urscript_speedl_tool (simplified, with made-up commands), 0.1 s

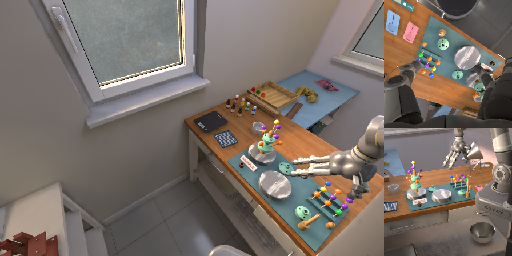R 509 593 304, -1 100 1, -86 -1 50, 130, tips 0 -79 176, 30 125 157, 0 75 178, -30 124 157. Base. Camera 871, 0 70 71, 100 0 0

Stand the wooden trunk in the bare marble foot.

speedl(in_tool([0.148, -0.080, 0.128, -0.15, -0.02, 0.75]), a=5)
rq_move(64)
set_thumb([0.000, 0.022, -0.003])
set_index([0.000, 0.000, 0.000])
set_middle([0.000, -0.039, -0.004])
set_ring([0.000, 0.000, 0.000])
set_base([0.000, 0.000, 0.00])
